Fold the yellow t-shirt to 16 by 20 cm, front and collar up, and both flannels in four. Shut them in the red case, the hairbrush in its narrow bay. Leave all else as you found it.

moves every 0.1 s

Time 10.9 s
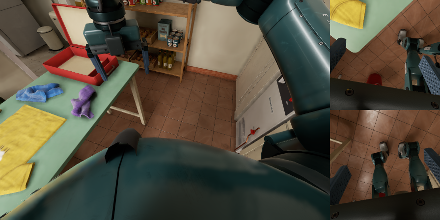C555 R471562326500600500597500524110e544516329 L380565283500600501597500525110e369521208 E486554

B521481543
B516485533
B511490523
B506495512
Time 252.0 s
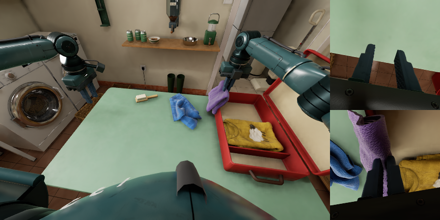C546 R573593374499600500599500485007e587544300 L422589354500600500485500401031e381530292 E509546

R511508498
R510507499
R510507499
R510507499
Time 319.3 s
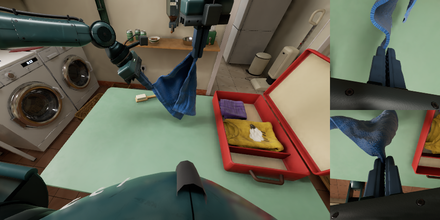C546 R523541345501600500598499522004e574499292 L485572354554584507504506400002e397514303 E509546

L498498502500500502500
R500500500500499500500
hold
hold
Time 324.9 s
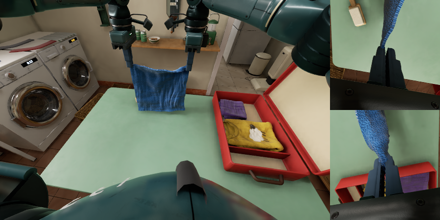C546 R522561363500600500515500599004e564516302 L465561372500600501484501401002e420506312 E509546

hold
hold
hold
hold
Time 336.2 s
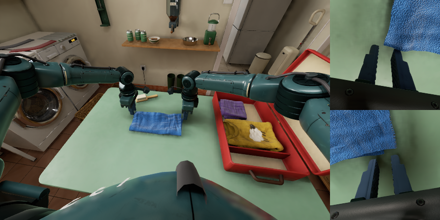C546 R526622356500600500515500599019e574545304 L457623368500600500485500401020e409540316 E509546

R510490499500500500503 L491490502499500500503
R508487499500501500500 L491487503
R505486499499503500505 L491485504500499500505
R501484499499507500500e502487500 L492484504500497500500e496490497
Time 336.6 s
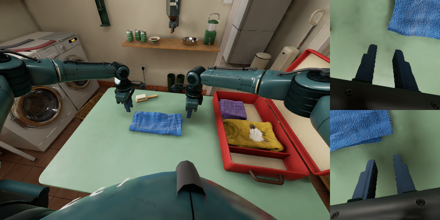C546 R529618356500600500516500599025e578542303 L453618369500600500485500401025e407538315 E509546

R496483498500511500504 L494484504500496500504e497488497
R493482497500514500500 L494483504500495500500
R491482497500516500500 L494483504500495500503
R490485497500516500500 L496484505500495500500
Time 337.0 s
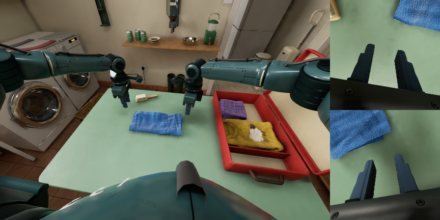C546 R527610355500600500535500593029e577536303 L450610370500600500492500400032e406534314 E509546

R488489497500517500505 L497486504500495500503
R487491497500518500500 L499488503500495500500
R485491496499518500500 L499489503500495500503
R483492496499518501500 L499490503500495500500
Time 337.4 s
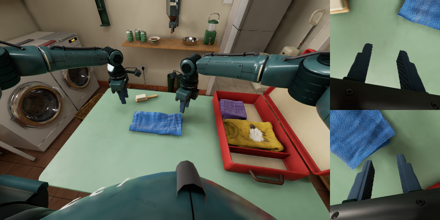C546 R521605354500600500558500581034e575534304 L449605372500600500499500400038e405532314 E509546

R482494496500518501504 L499490503500496500500
R482496496500519500500e487494502 L499491502500496500500
R482498496500519500500e486494502 L499492502500495500505
R482499497500519500500 L499494502500495500500
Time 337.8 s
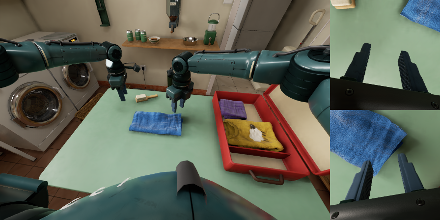C546 R513603352500600500578500562038e569532305 L449601373500600500506500400043e406531313 E509546

R482501497500518500503 L499495502500496500500
R482502497500517500500 L500495502500497500500
R482503497500517500500 L499495501500496500504
R483503498500517500500 L500496501500496500500
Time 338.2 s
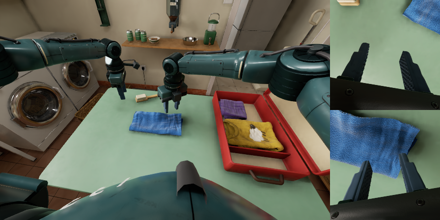C546 R506604351500600501592500540041e563532305 L449598374500600500512500401047e406530313 E509546

R484503498500516501503 L500497501500497500500
R485502498500515501500 L500497501500497500500
R486502498500513500500e485499501 L500497501500497500500
R486503499500512500500e485498500 L500497501500497500500
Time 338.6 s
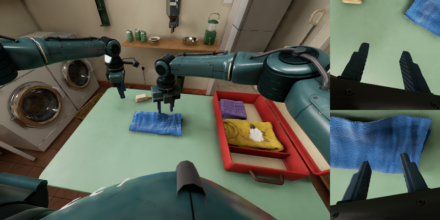C546 R500605350500600500598500521044e557533306 L448597374500600500516500401047e406529313 E509546

R487503500500512500500 L500498501500498500503
R489504499500511500500 L500499501500498500500
R490504499500510500500 L500499501500498500500
R490503499500509500500 L500499500500498500500
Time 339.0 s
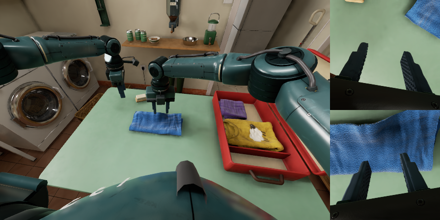C546 R495607350500600500600500504044e552534306 L448597374500600500519500402050e406529314 E509546

R491503500500508501500 L500499500
R491503500500508501500 L500499500500499500500
R492503500500507500500 L500499501500498500500
R493503500500507500500
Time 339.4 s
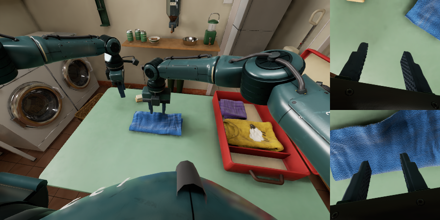C546 R491608350500600500600500490044e549535306 L448596374500600500522499402050e406529314 E509546

R494504500500506500500 L500500500500499500500
R496502500
R498501500500501500500 L500500500
hold
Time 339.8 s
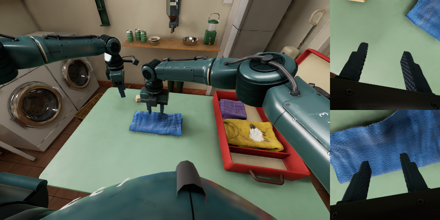C546 R489609350500600500599500485044e547536305 L448596374500600500523499403050e406529314 E509546

R500500500
hold
R500503500
R500508500
R500513500
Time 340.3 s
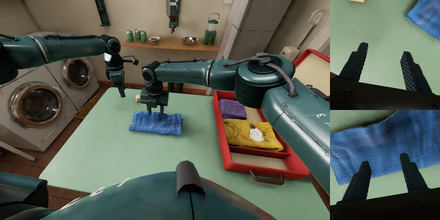C546 R489611350500600500599500485044e547537305 L448596374500600500523499403050e406529314 E509546

R500516500
R500519500
R500520500
R499519500
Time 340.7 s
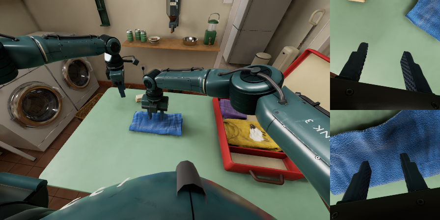C546 R489619350500600500599500485044e546542305 L449596374500600500523499403050e406529314 E509546

R500517500
R500514500e496505499
R500510500
R500505500
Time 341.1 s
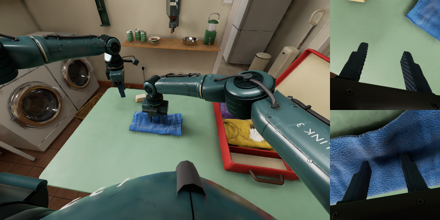C546 R489624350500600500599500485044e544545305 L449596374500600500523499403050e406529314 E509546

hold
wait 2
R500500500
R500502500
R500503500
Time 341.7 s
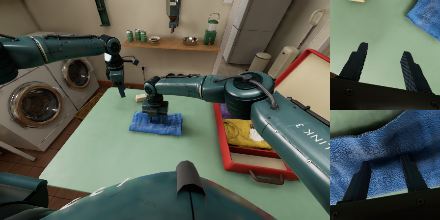C546 R489625350500600500599500485044e544545305 L449596374500600500523499403050e406529314 E509546

R500504500
R500503500
R500503500
R500503500
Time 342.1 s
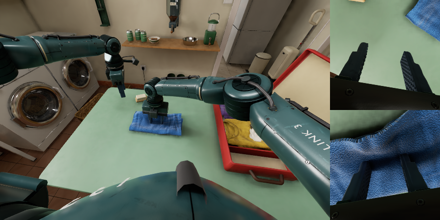C546 R489626350500600500599500485044e544546305 L449596374500600500523499403050e406529314 E509546

hold
hold
R500502500499500500493
hold
hold
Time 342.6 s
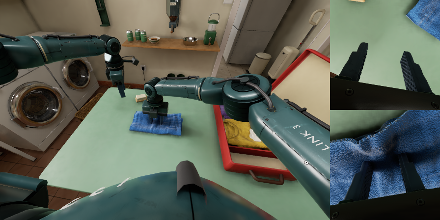C546 R489626350500600500599500485037e543547305 L449596374500600500523499403050e406529314 E509546

R500503500
R500503500500500500497
hold
R500503499500501500496
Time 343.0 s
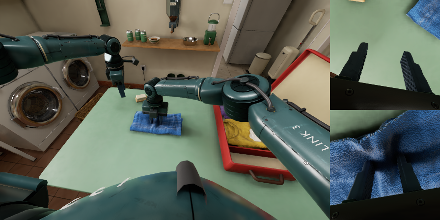C546 R489626350500600500599500485034e543547305 L449596374500600500523500403050e406529314 E509546

hold
R501503500500500500496
hold
R501504500500500500495
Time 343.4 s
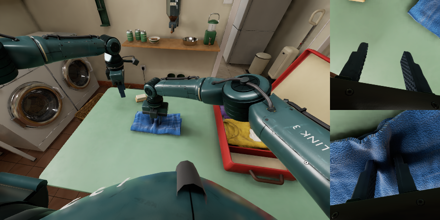C546 R489626350500600500599500485027e543547305 L449596374500600500523500403050e406529314 E509546

hold
hold
R500503500
R500503500499500500496
hold
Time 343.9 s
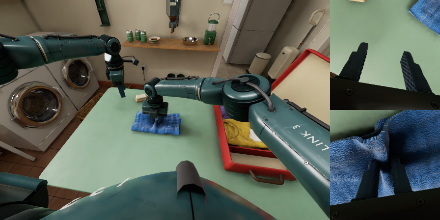C546 R489626350500600500599500485019e543547305 L448596374500600500523500403050e406529314 E509546

R501503499500500500495
hold
R501504500500500500495
hold
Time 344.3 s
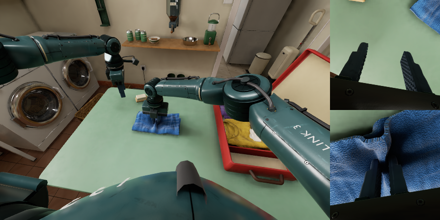C546 R489627350499600500599501485012e544547305 L449596374500600500523500403050e406529314 E509546

R501503500500500499495
hold
R501504499
R501504499499500500500
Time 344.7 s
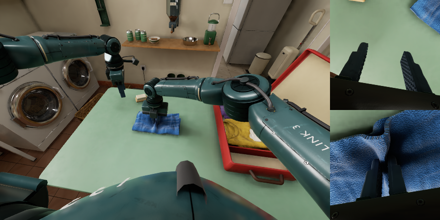C546 R489627350500600501599500485010e543547305 L449596374500600500523500403050e406529314 E509546

hold
hold
R501503500
hold
R501504499
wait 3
R501503500
hold
hold
R501504499
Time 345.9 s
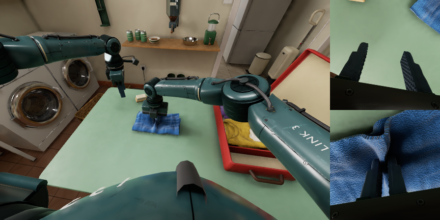C546 R488627350500600500599500485010e543547305 L449596374500600500523500403050e406529314 E509546

hold
hold
hold
R501503499
hold
hold
R501504500
hold
hold
hold
R501503499
hold
hold
R501504500
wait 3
R501503499
hold
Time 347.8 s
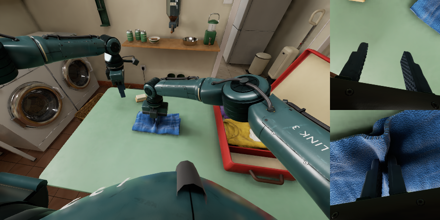C546 R488626350500600500599500485010e543547305 L449596374500600500523500403050e406529314 E509546

hold
R501504500
hold
hold
hold
R501503499
hold
hold
R501504500
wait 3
R501503499
hold
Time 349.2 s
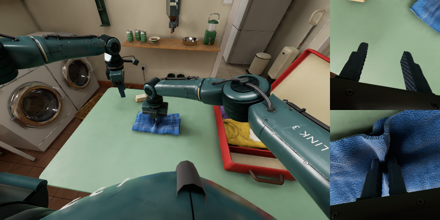C546 R489626350500600500599500485010e543547305 L449596374500600500523500403050e406529314 E509546

hold
R501504500
hold
R501503500500500500495
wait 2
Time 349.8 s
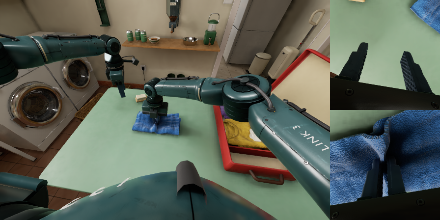C546 R488627350500600500599500485008e543547305 L449596374500600500523500403050e406529314 E509546

hold
hold
R501504499
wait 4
R501497500
R501494499
R501491499
